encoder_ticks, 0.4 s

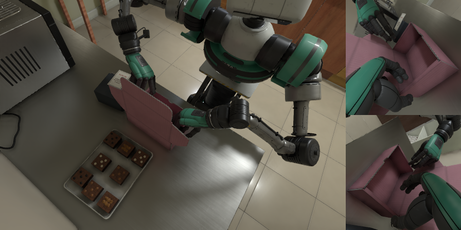R joints 96 84 -74 127 112 -60 -57, 432 -204 1028, 42 0 -91, 0 100 0, 59, tips 15 10 125, 24 84 126, 6 84 125, -10 40 66, -22 39 59. L joints 59 35 -42 121 70 -76 -27, 455 4 995, 34 -9 -94, -4 99 -11, 32, tips 15 -23 124, 23 -70 125, 6 -70 125, -10 -40 66, -21 -39 59. Torso joints 224. Base. Camera 731 106 1586, -45 -24 -86, -58 81 8
3142,3004,1203,3492,3320,1370,1395,59,15,10,125,24,84,126,6,84,125,-10,40,66,-22,39,59,2718,2443,1573,3422,2848,1178,1736,32,15,-23,124,23,-70,125,6,-70,125,-10,-40,66,-21,-39,59,224,0,0,2048

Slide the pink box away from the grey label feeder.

3141,3004,1203,3491,3321,1371,1394,55,15,11,125,24,82,126,6,82,125,-10,41,66,-21,39,59,2685,2438,1547,3395,2827,1218,1689,21,15,-29,124,23,-65,125,6,-65,125,-10,-40,66,-21,-39,59,224,0,0,2048
